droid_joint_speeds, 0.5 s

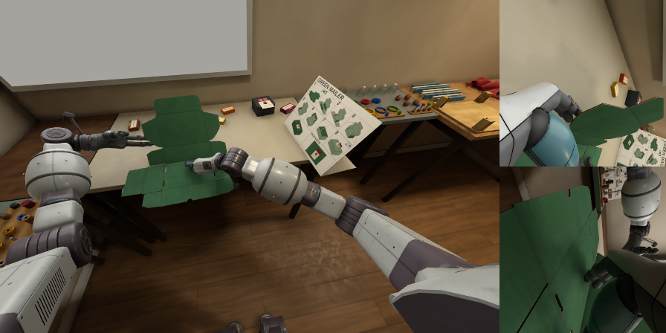R joints 55 26 -57 104 30 -41 -45, 722 99 18, 77 6 -64, -4 100 5, 119, tips 20 -14 152, 30 131 153, 6 130 155. L joints 62 28 6 51 85 -100 52, 812 365 144, -18 -98 11, -60 20 78, 119, tips 22 14 152, 30 -130 153, 6 -130 154. Torso joints 503. Base. Head -10 50. Camera 175 -15 617, 63 -11 -77, -17 -98 0

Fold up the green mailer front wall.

[0.33, -0.07, -0.05, -0.27, 0.83, -0.44, -0.05, 0.08, -0.002, 0.003, 0.002, 0.000, -0.002, 0.001, 0.000, 0.000, 0.000, -0.17, 0.10, 0.05, 0.40, 0.01, 0.01, -0.90, 0.00, 0.000, 0.000, 0.000, 0.000, 0.000, 0.000, 0.000, 0.000, 0.000, 0.000, 0.000, 0.000, 0.000, 0.00, 0.00]
